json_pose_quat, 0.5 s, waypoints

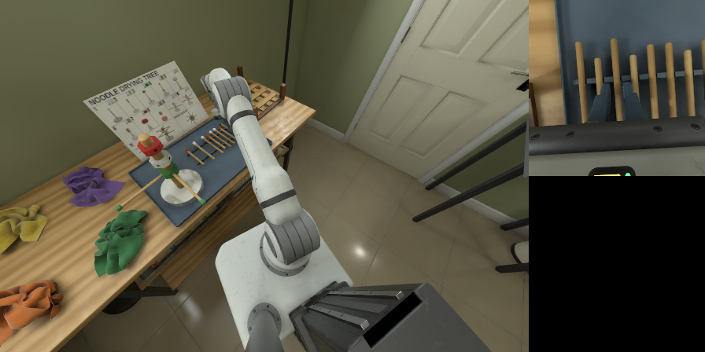R 688 -76 48, -41 -15 -90, -36 93 0, 16. Base. Camera -15 117 673, 48 -26 -84, -47 -88 0
{"arm": {"position": [0.688, -0.076, 0.048], "rotation": [0.221, 0.179, -0.958, 0.040], "gripper": 0.016}, "base": [0.000, 0.000, 0.000]}

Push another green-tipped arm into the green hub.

{"arm": {"position": [0.688, -0.076, 0.024]}}
